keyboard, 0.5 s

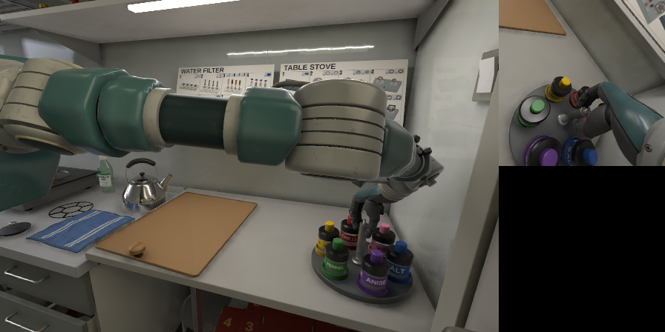R 296 323 563, 0 100 0, -14 0 99, 24, tips 15 27 124, 24 65 125, 6 67 125, -10 39 63, -21 39 57. Base. Camera 1303, 0 27 96, 100 0 0

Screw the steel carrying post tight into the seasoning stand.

> a1 q4 index 0 -2 0 middle 0 -1 0 ring 0 1 3 little 0 0 2
